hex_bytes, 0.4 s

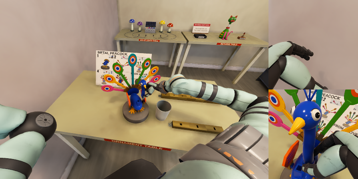R 53 422 411, -61 77 -17, -26 1 97, 7, tips 13 26 104, 13 53 105, 6 38 53. L -591 78 72, -69 20 69, 67 -17 72, 81, tips 13 10 103, 18 -89 104, 3 -89 105. Base. Head -28 43. Camera 649, 0 68 73, 100 0 0

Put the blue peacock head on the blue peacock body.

8418469188398057CCFFF8008008008008008008008008008008007FF800800800000800800800800800800800800800800800800800800
